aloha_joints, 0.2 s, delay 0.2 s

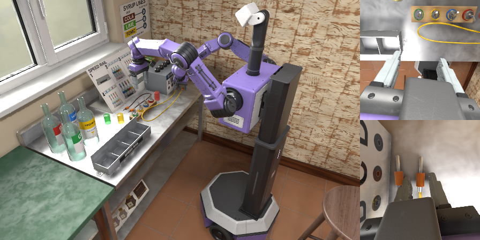R joints 118 0 34 76 -46 -78 146, 599 -147 803, 19 -44 -88, -91 -41 0, 34. L joints 151 17 14 77 6 -93 37, 561 280 1032, 0 0 -100, 0 -100 0, 69. Torso joints 640. Base. Camera -415 1193 1737, 50 -64 -59, -79 -61 -1
[2.636, 0.291, 0.236, 1.347, 0.111, -1.618, 0.642, 0.73, 2.054, 0.004, 0.588, 1.326, -0.801, -1.362, 2.545, 0.36, 0.640, 0.000, 0.000, 0.000]

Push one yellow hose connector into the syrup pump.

[2.636, 0.291, 0.237, 1.347, 0.111, -1.619, 0.642, 0.73, 2.045, 0.001, 0.583, 1.326, -0.813, -1.348, 2.546, 0.36, 0.641, 0.000, 0.000, 0.000]
